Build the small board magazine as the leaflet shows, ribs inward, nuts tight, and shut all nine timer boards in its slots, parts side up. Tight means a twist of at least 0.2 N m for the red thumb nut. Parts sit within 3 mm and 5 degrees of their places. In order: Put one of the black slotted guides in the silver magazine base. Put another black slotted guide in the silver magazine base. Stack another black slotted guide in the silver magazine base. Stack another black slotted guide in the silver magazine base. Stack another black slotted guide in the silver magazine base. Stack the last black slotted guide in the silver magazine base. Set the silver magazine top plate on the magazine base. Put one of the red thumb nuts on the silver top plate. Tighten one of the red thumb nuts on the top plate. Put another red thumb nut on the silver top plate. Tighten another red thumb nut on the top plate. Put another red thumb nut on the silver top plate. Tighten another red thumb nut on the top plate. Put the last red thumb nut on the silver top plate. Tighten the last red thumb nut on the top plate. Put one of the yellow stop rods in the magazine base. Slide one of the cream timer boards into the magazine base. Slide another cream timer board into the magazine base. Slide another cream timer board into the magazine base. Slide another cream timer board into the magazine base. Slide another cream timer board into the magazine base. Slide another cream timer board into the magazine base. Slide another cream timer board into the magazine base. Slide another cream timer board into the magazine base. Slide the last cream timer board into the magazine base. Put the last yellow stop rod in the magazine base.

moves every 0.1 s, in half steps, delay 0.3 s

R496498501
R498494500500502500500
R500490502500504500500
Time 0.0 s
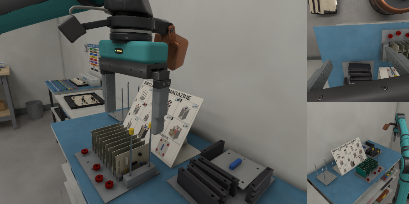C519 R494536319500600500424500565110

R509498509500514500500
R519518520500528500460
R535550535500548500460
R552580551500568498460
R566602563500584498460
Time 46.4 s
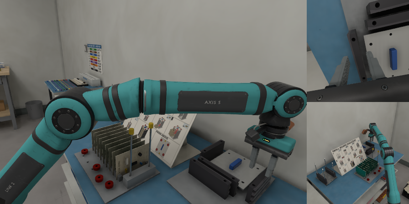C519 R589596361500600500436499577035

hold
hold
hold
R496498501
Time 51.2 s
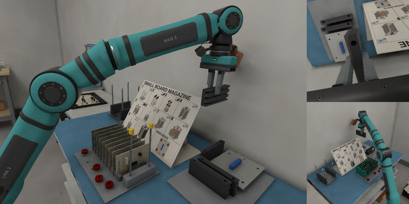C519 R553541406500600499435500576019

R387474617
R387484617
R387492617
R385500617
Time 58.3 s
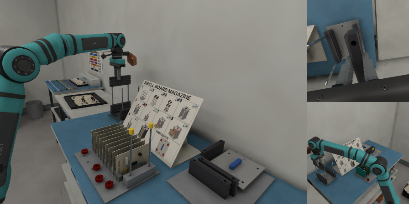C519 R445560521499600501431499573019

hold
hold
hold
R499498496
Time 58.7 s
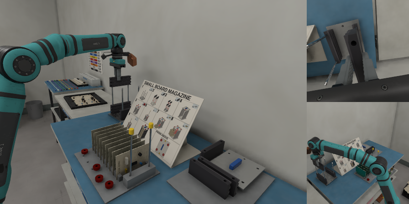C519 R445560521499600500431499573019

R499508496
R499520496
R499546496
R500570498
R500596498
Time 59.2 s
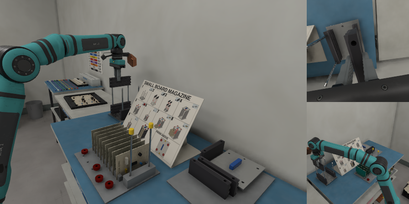C519 R445562521500600501431499573019

R499608496
R499602496
R499586496
R499562496
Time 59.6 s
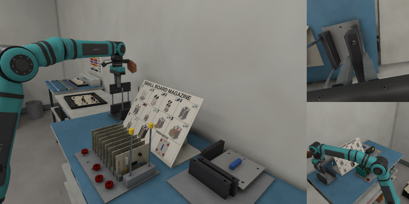C519 R445576521500600500431500573019

R499544496
hold
hold
hold
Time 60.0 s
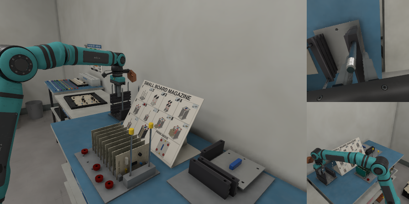C519 R445589521500600500431500573019

R499498496
hold
hold
R500496498
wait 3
R500496498500500500515
R500496498500500500511
hold
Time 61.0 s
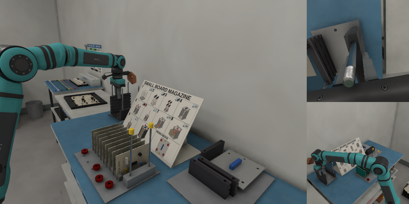C519 R445591521500600500431500573019

hold
hold
hold
R499484496
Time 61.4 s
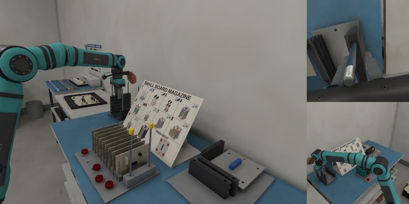C519 R445590521500600500431500573030

R501470496
R507444495
R513428492
R525430480500506500500
R537440460500512500500
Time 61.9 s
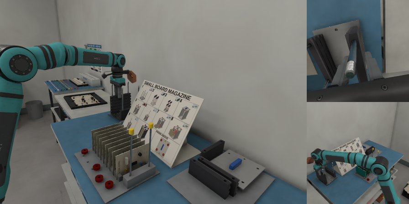C519 R445586521500600500431500573030

R553450430500520500500
R567452404500528500505
R576452384500534500500
R581454375498538500500
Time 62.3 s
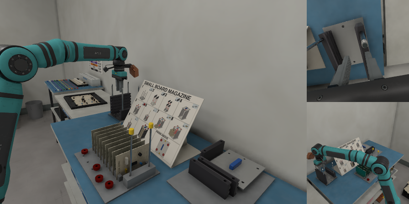C519 R451576516500600500435500576030

R584460369498540500500
R584466365498540500500
R581474361498540500500
R579482359498540498500
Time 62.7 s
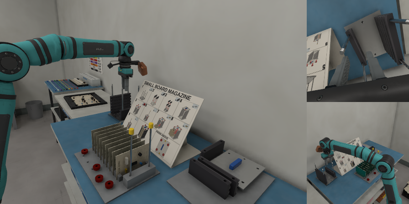C519 R464569496499600500452499588035

R579488359498540498500
R577494358498540498500
R577498358498538498500
R574500356500538498500
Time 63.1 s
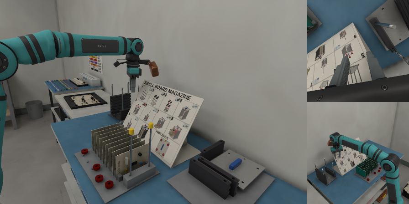C519 R477566474499600500474500597035

R574500356500538498500
R577502358498540498500
R579508359498540498500
R581514361498540500500
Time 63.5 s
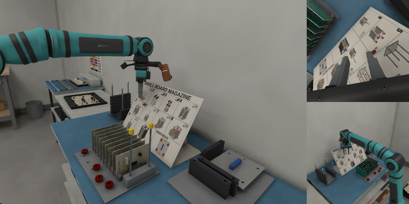C519 R490566450499600501496499600035

R584522365498540500500
R586528368498540498500
R589536372498540498500
R591542376498540498500
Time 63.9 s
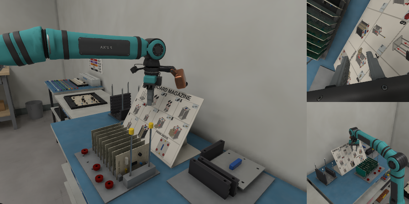C519 R503568428499600501519500598035

R594552382498540498500
R595558385498540498500
R596564391498540498500
R598568395498540498500
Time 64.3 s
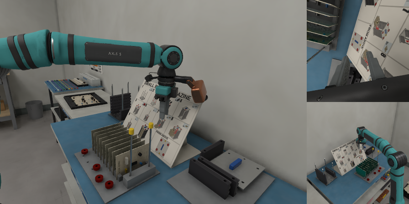C519 R519575407499600501541500591035

R598572397498540498500
R597574399498540498500
R590568406500536498500
R578558420500530498500
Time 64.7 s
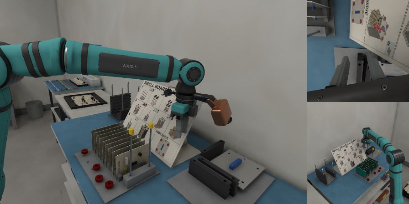C519 R535586390499600500561500579035

R556546441500522498500
R537534462498514498500
R518518481
hold
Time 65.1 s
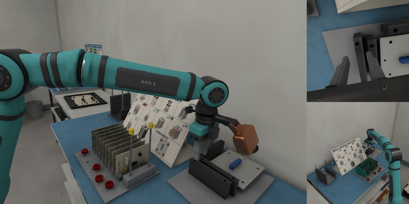C519 R549597376499600501575500566035

hold
R498498498
hold
hold
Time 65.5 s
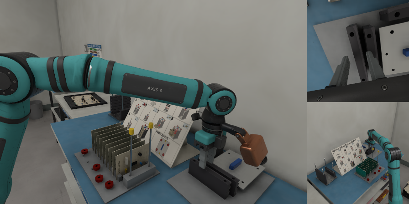C519 R551599373500600500577500564035

hold
hold
R496496503
hold
hold
R496496501
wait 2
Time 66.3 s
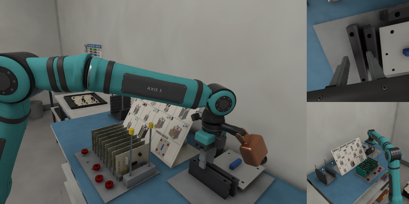C519 R551599374500600500577500564035

R498498498505502495492
R499498496512502486500
R503500492521500475500
R505504489527500466500
R505508489527500466500
R503510492524500470500
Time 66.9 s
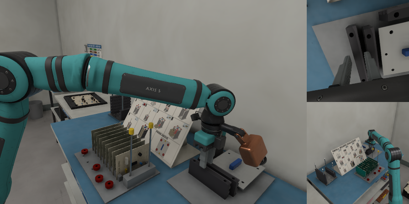C519 R551599373504600503577495564027

R501514494
R500516498
R498514500
hold
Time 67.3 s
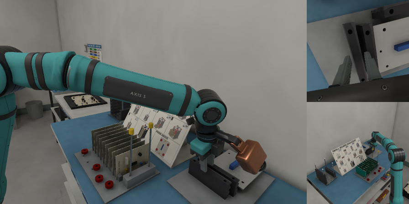C519 R552601372521596518574472562027

R496500499
R495500497
R495504497495500507500
R496508499488500516500
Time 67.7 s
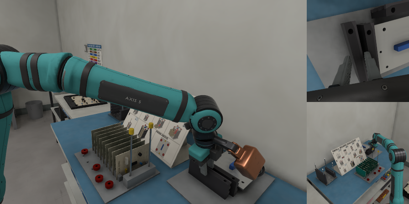C519 R552604372523595519573470561027

R498512498479500525500
R498514500474500530500
R496514501474500530500
R496510499477500525500
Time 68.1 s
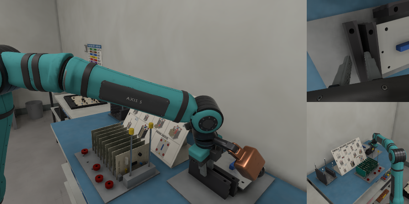C519 R552605371519597516575476562028

R496504499484500518500
hold
hold
hold
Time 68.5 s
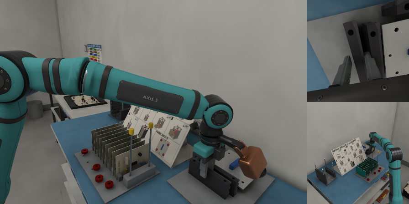C519 R552607371503600502577496564027

hold
R498498500500500500482
hold
hold
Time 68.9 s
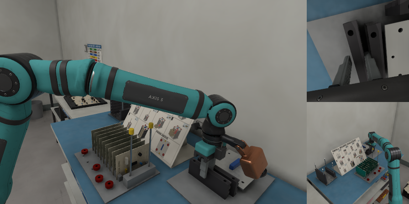C519 R552608371500600500577500564027

hold
hold
hold
R498484500
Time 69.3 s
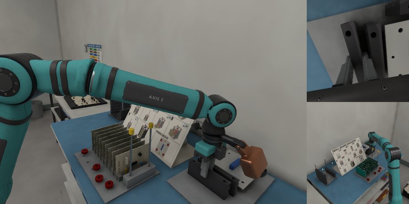C519 R552608371500600500577501564019

R498468500
R498436498
R496410501
R491392505500498500500
R482390517500494500500
R465400539500484500500
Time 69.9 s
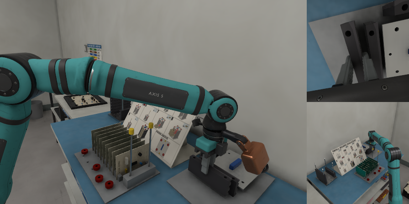C519 R552600371500600500577500564019

R447414564500474500500
R428424587500466500500
R417428601500462500500
R410426606502458500500
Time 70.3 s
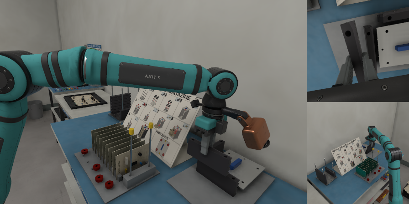C519 R547584377500600500572500570019

R410426608502458500500
R408426608502456500500
R409428610500456500500
R409428610500456500500
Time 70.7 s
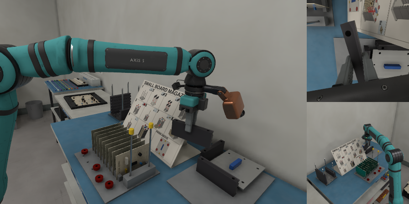C519 R534572394500600500554500584019

R409426610502458500500
R409426610502458502500
R409426610502458502500
R409428610500456502500
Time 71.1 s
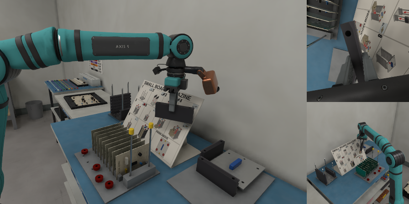C519 R519561412500600499531501595019

R409430610500456500500
R409432614502456500500
R410438618502456500500
R415446623502456502500
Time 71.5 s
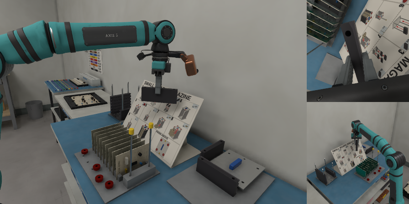C519 R505549430500600499507501600019

R417456629500456502500
R422466634500456502500
R425476638502456500500
R429488641502456500500
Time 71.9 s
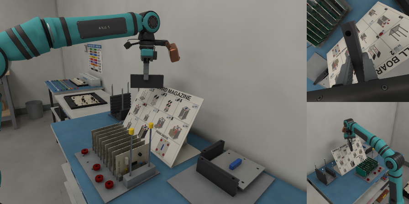C519 R491540450500600499482501598019

R434496645502456500500
R438502646502456502500
R442510646500456502500
R446522633500460502500
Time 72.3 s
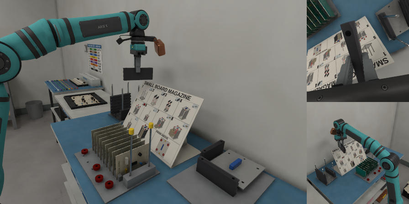C519 R479537473501600499457501590019

R452540616502466500500
R464558586502476500500
R476568558502484500500
R488564532
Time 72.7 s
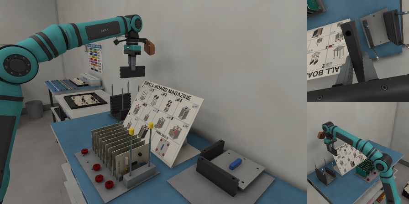C519 R470541495500600499437501578019

R496552515
R499530504
R498512498500498500500
R500502498
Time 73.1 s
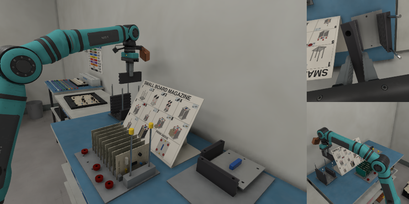C519 R467552503500600500432500573019

hold
hold
hold
hold
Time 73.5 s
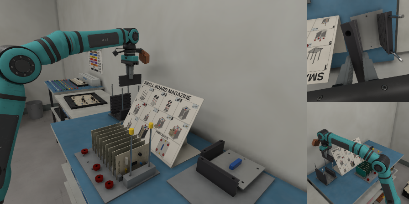C519 R467553503500600500431500573019

hold
hold
R500498498
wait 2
R499498496
R499502496502502502500
R499506496
R499508496
R498510498
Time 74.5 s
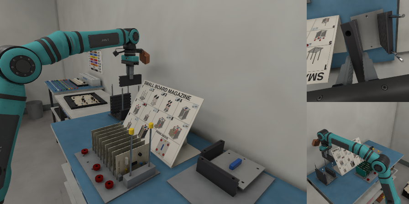C519 R467554503500600500431500573019

R498510498
R498510498
R500510498
R500512498
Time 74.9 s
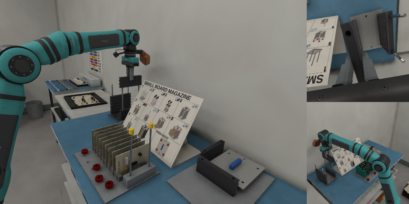C519 R467556503499600500432499573019

R500510498
R498510498
R497508496
R497506496
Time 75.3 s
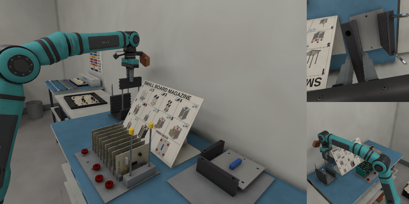C519 R467558503499600500432499573019

hold
R500496498
hold
hold
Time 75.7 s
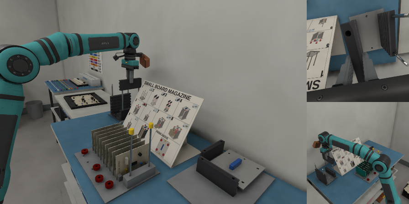C519 R467559503499600500432499573019

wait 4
R500498500
hold
R498498500
R496498499
hold
R495498497
R497496494
hold
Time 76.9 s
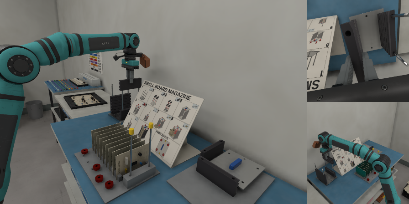C519 R467560503500600500432500573019

R499496494
R501496494
R503496495
R502498498
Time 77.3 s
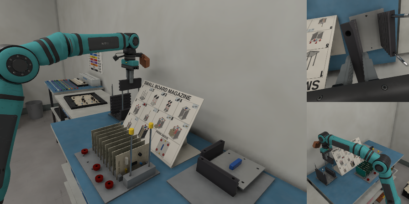C519 R467560503500600501432499573019

R502498500
R500498500
R498500498
R497502496
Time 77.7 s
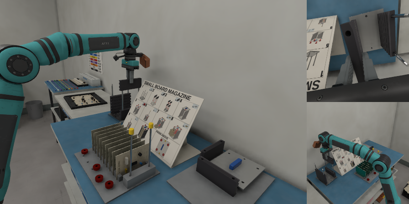C519 R467560503499600501432499573019

hold
hold
hold
R498508498
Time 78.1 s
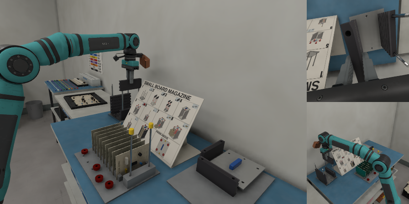C519 R467560503499600501432499573019

R498522498
R498546498
R500570498
R499594496
R499606496
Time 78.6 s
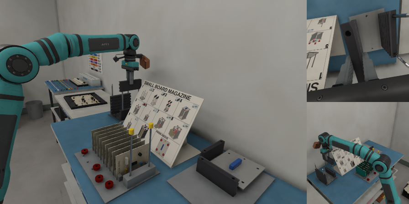C519 R467563503500600500432499573019

R497602496
R497588496
R497564496
R499544496
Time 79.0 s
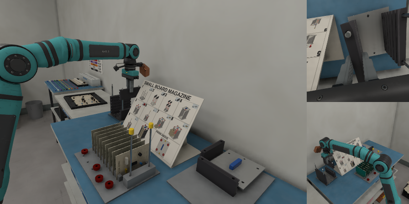C519 R467578503499600500432499573019

R499522496
hold
hold
hold
